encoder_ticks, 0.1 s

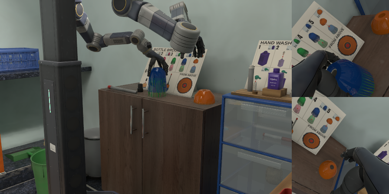R joints 80 65 -80 124 50 -81 36, 431 -278 245, 0 0 -100, 100 -1 0, 96, tips 15 -12 123, 21 106 124, 4 107 126, -13 107 122, -28 104 102. L joints 21 56 -90 97 25 -71 53, 477 -31 131, 4 2 -100, -91 42 -3, 91, tips 15 8 124, 21 -98 126, 4 -98 125, -13 -93 122, -28 -94 108. Torso joints 649. Base. Camera -756 -1115 344, 71 68 -21, 69 -72 0
2954,2782,1135,3455,2620,1121,2462,96,15,-12,123,21,106,124,4,107,126,-13,107,122,-28,104,102,2292,2690,1026,3152,2335,1243,2655,91,15,8,124,21,-98,126,4,-98,125,-13,-93,122,-28,-94,108,649,0,0,2048

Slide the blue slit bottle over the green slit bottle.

2955,2782,1135,3455,2620,1121,2462,96,15,-12,123,22,106,124,4,106,125,-12,106,122,-28,104,102,2293,2688,1025,3152,2333,1245,2655,88,16,6,124,21,-96,126,4,-98,125,-13,-94,122,-28,-94,108,649,0,0,2048
